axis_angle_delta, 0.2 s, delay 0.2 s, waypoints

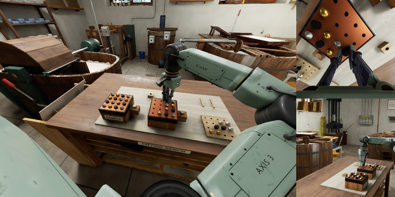R 655 166 126, 0 0 -100, 42 91 0, 18. Base. Camera 229 43 485, 66 39 -64, 51 -86 0

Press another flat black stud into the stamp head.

position: 0.0 0.0 -1.2; rotation: 0.72 -0.68 0.14 0.3; gripper: 0.0
base: 0.0 0.0 0.0
